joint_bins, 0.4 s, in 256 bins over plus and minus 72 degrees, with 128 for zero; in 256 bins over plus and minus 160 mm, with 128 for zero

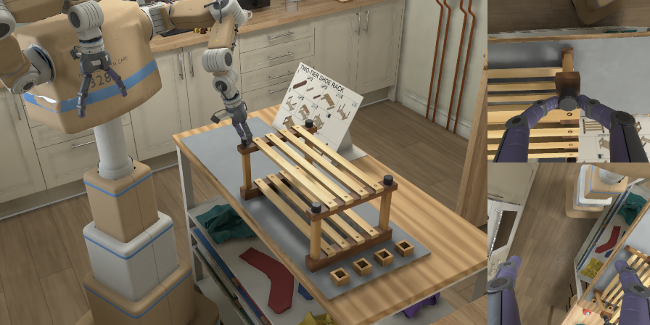R joints 145 28 -100 117 -83 50 88, 284 -201 526, 0 0 -100, 0 100 0, 126, tips 0 -74 146, 0 74 147. L joints 103 12 -123 91 -72 4 142, 428 227 248, 10 23 -97, -91 42 0, 21, tips 0 19 146, 0 -19 146. Torso joints 749. Base. Camera 1434 -1033 1161, -53 66 -53, 80 60 -5

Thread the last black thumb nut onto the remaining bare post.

128 128 128 128 128 128 128 255 128 128 128 128 128 128 127 128 128 127 129 127 128 11 128 128 128 128 128 128 128 128 128 128
